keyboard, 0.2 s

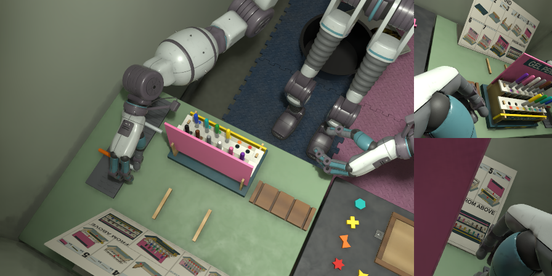R -221 1069 330, -4 91 -41, -47 -37 -80, 22, tips 21 37 153, 30 79 155, 6 79 154. L 308 983 378, -65 47 60, 51 -31 80, 40, tips 21 -28 153, 30 -88 155, 6 -88 154. Camera 1147, -1 93 37, 100 1 0

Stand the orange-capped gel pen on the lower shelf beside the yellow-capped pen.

R> d3 f12 s1 k1 e1 l4
